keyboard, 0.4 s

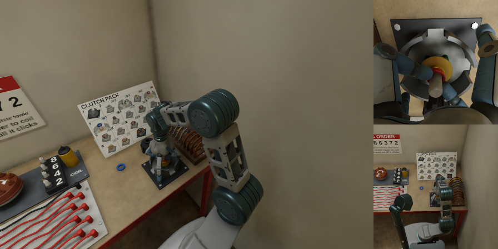R -109 648 504, 0 100 2, -99 0 11, 22, tips 0 -20 127, 98 0 155, 0 21 127, -98 0 155. Base. Camera 1567, 0 64 77, 100 0 0

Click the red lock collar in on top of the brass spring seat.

> f2 z8 thumb 0 -15 8 index 1 0 0 middle 0 21 14 ring -2 0 0
